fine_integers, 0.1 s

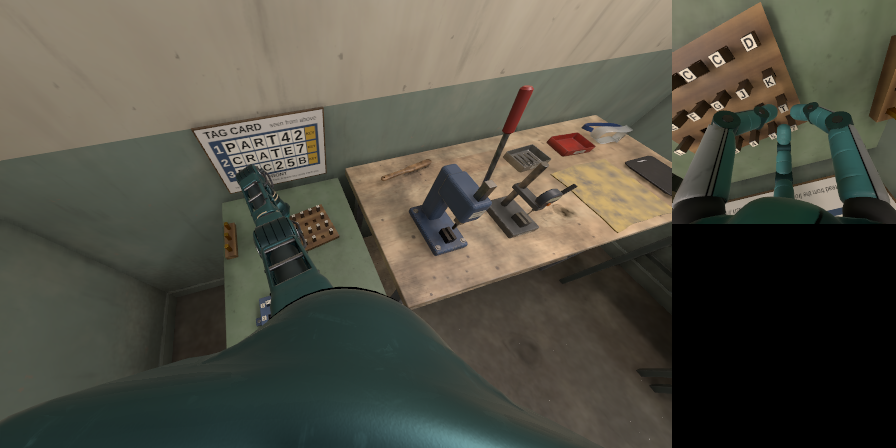R 516 277 70, 4 13 -99, 33 93 14, 20, tips 0 -18 152, 15 9 152, -16 9 153. Base. Camera 99 9 788, 53 7 -84, 12 -99 0
51576,27719,6997,5309,30688,2185,1965,0,-1809,15237,1547,893,15241,-1595,921,15306,0,0,0

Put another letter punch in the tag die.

51535,27724,6144,5287,30605,2218,1972,0,-1791,15231,1584,920,15239,-1554,882,15303,0,-1,0
